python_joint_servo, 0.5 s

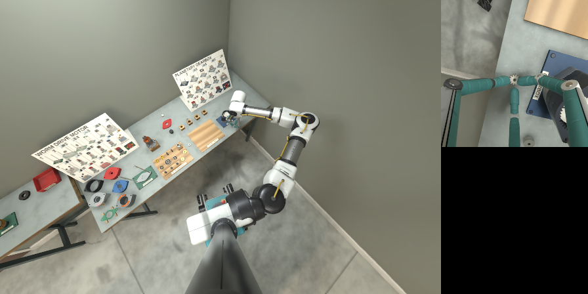R joints 97 57 -105 108 87 -78 45, 575 -305 37, 0 0 -100, 100 10 0, 13, tips 0 -15 198, 11 6 197, -10 6 197. Torso joints 315. Base. Camera 85 -28 1014, 34 -11 -93, -33 -94 0
arm.servo_j([1.687, 0.992, -1.829, 1.880, 1.525, -1.361, 0.790])
arm.gripper.move(0.013)
arm.move_thumb(0.000, -0.015, 0.198)
arm.move_index(0.011, 0.006, 0.197)
arm.move_middle(-0.010, 0.006, 0.197)
torso.move(0.315)
base.move(0.000, 0.000, 0.000)

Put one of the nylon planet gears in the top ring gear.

arm.servo_j([1.667, 0.983, -1.860, 1.867, 1.503, -1.318, 0.791])
arm.gripper.move(0.029)
arm.move_thumb(0.000, -0.021, 0.200)
arm.move_index(0.018, 0.011, 0.200)
arm.move_middle(-0.018, 0.010, 0.200)
